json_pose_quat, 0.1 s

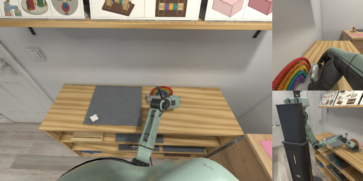R 354 -598 52, 49 -45 -75, -67 -74 2, 49, tips 20 8 149, 20 100 150, 8 52 89, -13 49 79. Base. Head -40 49. Camera 90 -49 789, 50 -41 -76, -64 -77 0
{"arm": {"position": [0.354, -0.598, 0.052], "rotation": [0.134, 0.874, -0.331, 0.329], "gripper": 0.049, "thumb": [0.020, 0.008, 0.149], "index": [0.020, 0.100, 0.150], "middle": [0.008, 0.052, 0.089], "ring": [-0.013, 0.049, 0.079]}, "base": [0.000, 0.000, 0.000], "head": [-0.690, 0.860]}

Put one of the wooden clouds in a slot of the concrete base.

{"arm": {"position": [0.350, -0.595, 0.054], "rotation": [0.135, 0.875, -0.331, 0.328], "gripper": 0.048, "thumb": [0.018, 0.010, 0.149], "index": [0.019, 0.100, 0.150]}}
